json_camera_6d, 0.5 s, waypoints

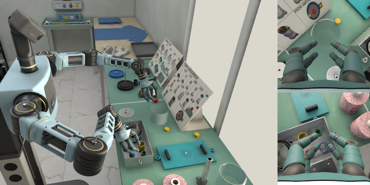R -20 263 1042, 54 75 37, -15 52 -84, 26, tips 18 -21 131, 19 21 131, -19 19 135, -19 -20 135. L 84 31 1345, 40 88 25, -53 44 -73, 32, tips 19 24 131, 19 -24 132, -19 -24 131, -19 24 131. Base. Camera 885, 3 -84 -54
{"right": {"position": [-0.020, 0.263, 1.042], "rotation": [0.828, -0.397, -0.396, -0.150, 0.523, -0.839], "gripper": 0.026, "thumb": [0.018, -0.021, 0.131], "index": [0.019, 0.021, 0.131], "middle": [-0.019, 0.019, 0.135], "ring": [-0.019, -0.020, 0.135]}, "left": {"position": [0.084, 0.031, 1.345], "rotation": [0.751, -0.161, -0.641, -0.527, 0.440, -0.728], "gripper": 0.032, "thumb": [0.019, 0.024, 0.131], "index": [0.019, -0.024, 0.132], "middle": [-0.019, -0.024, 0.131], "ring": [-0.019, 0.024, 0.131]}, "base": [0.000, 0.000, 0.000]}

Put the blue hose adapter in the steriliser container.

{"right": {"position": [-0.022, 0.294, 1.061], "rotation": [0.828, -0.398, -0.396, -0.149, 0.525, -0.838], "gripper": 0.026, "thumb": [0.018, -0.022, 0.131], "index": [0.019, 0.021, 0.131], "middle": [-0.019, -0.001, 0.129], "ring": [-0.019, 0.000, 0.129]}, "left": {"position": [0.084, 0.031, 1.345], "rotation": [0.751, -0.161, -0.641, -0.527, 0.439, -0.728], "gripper": 0.032, "thumb": [0.019, 0.024, 0.131], "index": [0.019, -0.024, 0.132], "middle": [-0.019, -0.024, 0.131], "ring": [-0.019, 0.024, 0.131]}, "base": [0.000, 0.000, 0.000]}
